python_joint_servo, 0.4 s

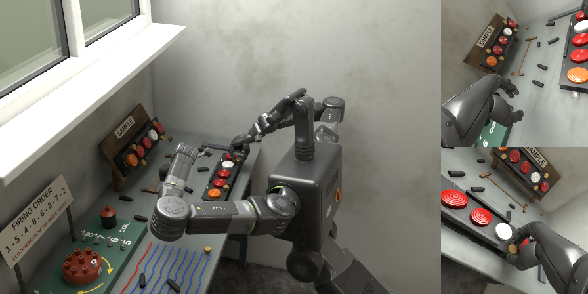R joints 124 85 -118 136 -118 57 -133, 414 -291 70, 5 1 -100, 97 22 5, 19, tips 15 28 124, 24 63 126, 6 62 126, -10 40 66, -22 39 59. L joints 118 51 -96 121 80 -63 45, 469 122 156, 0 0 -100, -86 51 0, 35, tips 14 -22 124, 24 -72 126, 6 -72 125, -10 -40 66, -22 -39 59. Torso joints 195. Base. Camera -294 1261 1132, 39 -77 -51, -88 -47 2
right.servo_j([2.161, 1.487, -2.059, 2.371, -2.067, 0.989, -2.327])
right.gripper.move(0.019)
right.move_thumb(0.015, 0.028, 0.124)
right.move_index(0.024, 0.063, 0.126)
right.move_middle(0.006, 0.062, 0.126)
right.move_ring(-0.010, 0.040, 0.066)
right.move_little(-0.022, 0.039, 0.059)
left.servo_j([2.056, 0.887, -1.681, 2.107, 1.399, -1.107, 0.778])
left.gripper.move(0.035)
left.move_thumb(0.014, -0.022, 0.124)
left.move_index(0.024, -0.072, 0.126)
left.move_middle(0.006, -0.072, 0.125)
left.move_ring(-0.010, -0.040, 0.066)
left.move_little(-0.022, -0.039, 0.059)
torso.move(0.195)
base.move(0.000, 0.000, 0.000)

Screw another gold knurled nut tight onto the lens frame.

right.servo_j([2.153, 1.472, -2.056, 2.390, -2.114, 1.029, -2.227])
right.gripper.move(0.000)
right.move_thumb(0.017, 0.052, 0.116)
right.move_index(0.022, 0.049, 0.121)
right.move_middle(0.005, 0.050, 0.120)
right.move_ring(-0.010, 0.040, 0.062)
right.move_little(-0.020, 0.040, 0.056)
left.move_thumb(0.015, -0.022, 0.124)
left.move_middle(0.006, -0.071, 0.126)
left.move_little(-0.021, -0.039, 0.059)
